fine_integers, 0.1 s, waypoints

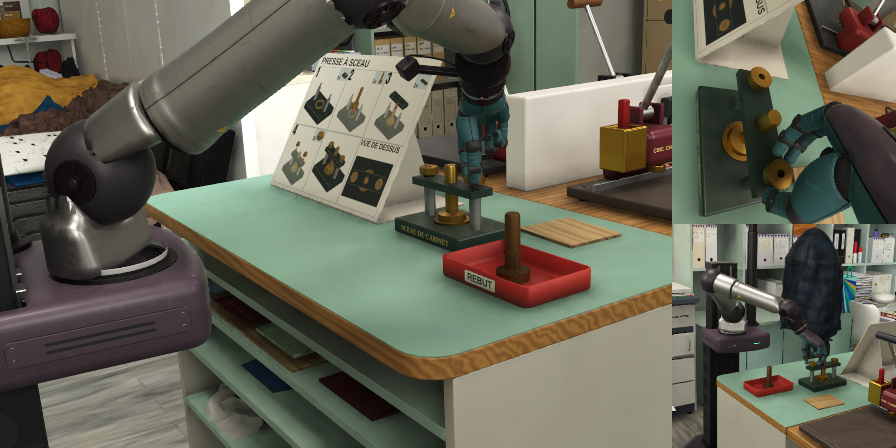R 611 120 111, 0 -3 -100, 50 87 -3, 31, tips 15 24 124, 24 70 125, 7 70 125, -10 41 65, -22 39 59. Camera -53 -908 382, 38 89 -27, 91 -41 -7
61107,12015,11097,8126,30255,-443,3105,1473,2353,12432,2368,6955,12519,661,6960,12540,-958,4070,6523,-2156,3858,5890

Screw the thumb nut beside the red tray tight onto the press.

61220,11796,10964,-4650,31008,-90,3149,1442,2273,12428,2367,6959,12517,614,6933,12551,-959,4072,6629,-2105,3863,5856
